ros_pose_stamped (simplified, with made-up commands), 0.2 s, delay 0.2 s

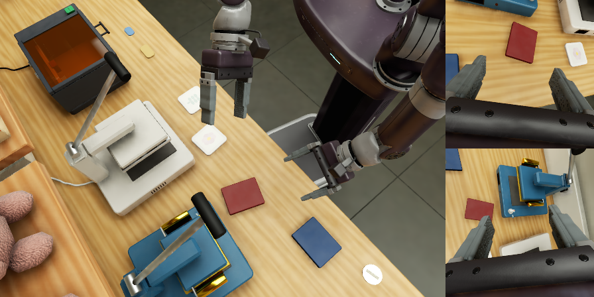R 504 160 1238, 38 60 -70, 81 14 57, 81. L 371 292 1031, 70 -20 -69, -5 -97 23, 94. Camera 608 450 1749, -12 -40 -91, -91 41 -6
right_pose: {position: {x: 0.5040, y: 0.1599, z: 1.2382}, orientation: {x: -0.527, y: -0.756, z: -0.388, w: 0.017}}
right_gripper: {position: 0.0810}
left_pose: {position: {x: 0.3714, y: 0.2915, z: 1.0307}, orientation: {x: 0.918, y: 0.022, z: 0.378, w: 0.119}}
left_gripper: {position: 0.0940}

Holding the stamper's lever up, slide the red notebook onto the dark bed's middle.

right_pose: {position: {x: 0.5532, y: 0.2349, z: 1.2744}, orientation: {x: -0.475, y: -0.739, z: -0.475, w: -0.044}}
right_gripper: {position: 0.0760}
left_pose: {position: {x: 0.4126, y: 0.2592, z: 0.9810}, orientation: {x: 0.908, y: -0.022, z: 0.414, w: 0.062}}
